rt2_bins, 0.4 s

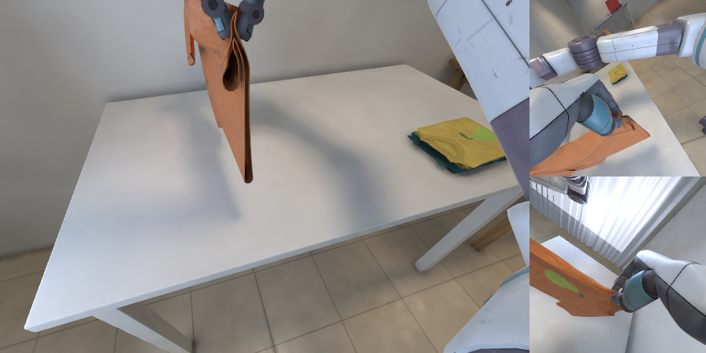R 884 -219 1161, -1 0 -100, 16 99 0, 0, tips 23 50 152, 30 71 154, 6 70 154. L 518 -156 1163, 1 0 -100, 17 99 0, 0, tips 19 -52 151, 26 -69 154, 6 -65 153. Base. Head -30 46. Camera 250 -40 1222, 60 -35 -72, -50 -86 0

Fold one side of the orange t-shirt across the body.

0 127 119 114 127 127 128 255 128 128 128 128 128 128 128 128 128 126 116 115 128 128 129 255 128 128 128 128 128 128 128 128 128 128 128 128 128 128
